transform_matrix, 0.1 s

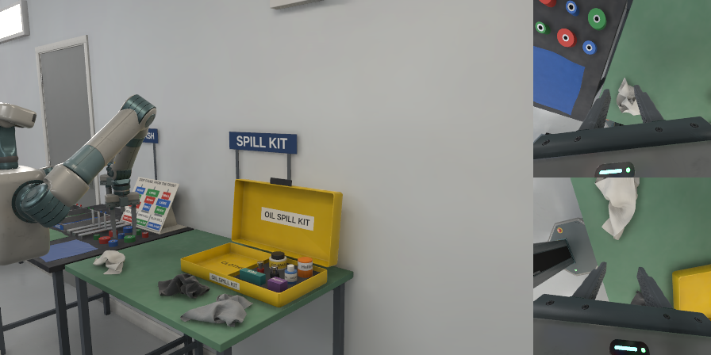R 458 -4 189, 0 0 -100, 94 -35 0, 66. L 591 287 223, 0 0 -100, 50 -86 0, 51. Base. Camera -453 -1617 697, 73 66 -16, 67 -74 -1
right matrix: 0.348 0.937 -0.001 0.458 0.937 -0.348 0.002 -0.004 0.001 -0.002 -1.000 0.189; gripper: 0.066
left matrix: 0.863 0.505 -0.001 0.591 0.505 -0.863 0.000 0.287 -0.001 -0.001 -1.000 0.223; gripper: 0.051
base: 0.000 0.000 0.000

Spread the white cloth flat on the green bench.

right matrix: 0.536 0.844 -0.002 0.453 0.844 -0.536 0.000 0.012 -0.001 -0.002 -1.000 0.171; gripper: 0.065
left matrix: 0.863 0.505 -0.001 0.591 0.505 -0.863 0.000 0.287 -0.001 0.000 -1.000 0.223
